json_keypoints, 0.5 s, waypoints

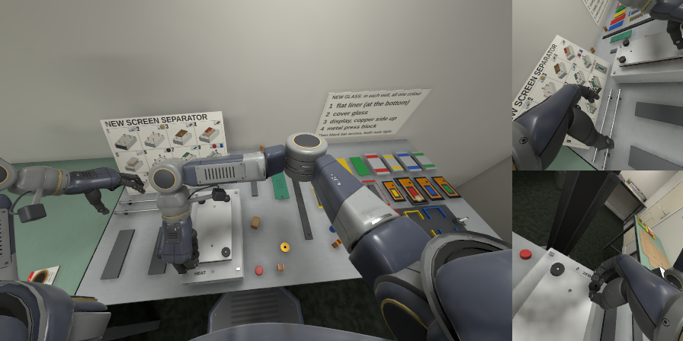R 234 151 121, 0 0 -100, -100 10 0, 16, tips 15 31 124, 24 64 125, 6 62 126, -10 43 56, -22 42 51. L 393 360 172, 0 0 -100, -65 76 0, 86, tips 15 4 125, 23 -97 126, 7 -97 125, -10 -40 66, -22 -39 60. Base. Head -6 52. Camera 108 -5 622, 62 -6 -78, -10 -99 0
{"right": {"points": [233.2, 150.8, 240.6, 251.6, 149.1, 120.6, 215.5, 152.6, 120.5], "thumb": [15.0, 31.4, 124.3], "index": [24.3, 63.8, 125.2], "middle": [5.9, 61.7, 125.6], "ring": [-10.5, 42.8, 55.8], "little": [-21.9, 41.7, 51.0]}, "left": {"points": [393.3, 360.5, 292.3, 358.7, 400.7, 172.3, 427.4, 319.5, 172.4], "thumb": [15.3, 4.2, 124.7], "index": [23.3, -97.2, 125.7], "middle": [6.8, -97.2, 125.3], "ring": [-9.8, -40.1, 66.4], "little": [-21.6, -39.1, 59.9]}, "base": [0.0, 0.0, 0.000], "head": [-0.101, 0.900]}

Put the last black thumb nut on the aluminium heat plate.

{"right": {"points": [233.0, 150.5, 234.4, 243.2, 148.3, 114.4, 223.2, 153.9, 114.4], "thumb": [16.2, 44.3, 120.8], "index": [23.0, 57.1, 123.6], "middle": [5.8, 56.3, 123.4], "ring": [-10.7, 43.2, 55.5], "little": [-21.4, 41.7, 51.0]}, "left": {"points": [393.4, 360.3, 292.4, 358.9, 400.3, 172.4, 427.3, 319.4, 172.4], "thumb": [15.4, 4.1, 124.7], "index": [23.3, -97.3, 125.7], "middle": [6.9, -96.5, 125.2], "ring": [-9.9, -40.1, 66.5], "little": [-21.4, -39.1, 60.0]}, "base": [-0.1, 0.1, 0.000]}
